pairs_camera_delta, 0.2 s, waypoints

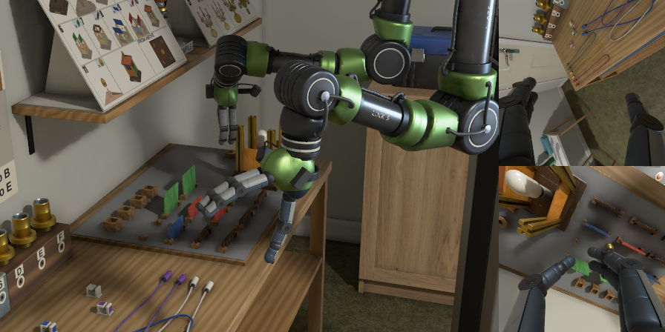R -59 -75 1862, -2 89 45, 22 44 -87, 18, tips 0 -18 146, 12 17 147, -12 17 147. L -13 98 1154, -63 78 -2, 64 54 55, 126, tips 0 75 145, 12 -74 147, -12 -74 147. Base. Camera 790, 0 -93 -37

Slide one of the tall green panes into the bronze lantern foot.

R: position x=-48 y=+36 z=-28 rotation rx=-1.2 ry=-21.3 rz=-8.6 grip=+1 thumb thumb_x=+0 thumb_y=+0 thumb_z=+0 index index_x=+0 index_y=+0 index_z=+0 middle middle_x=+0 middle_y=+0 middle_z=+0 | L: position x=+0 y=+0 z=+0 rotation rx=-0.1 ry=+0.0 rz=+0.0 | base forward=+0 left=+0 turn_left=+0.0
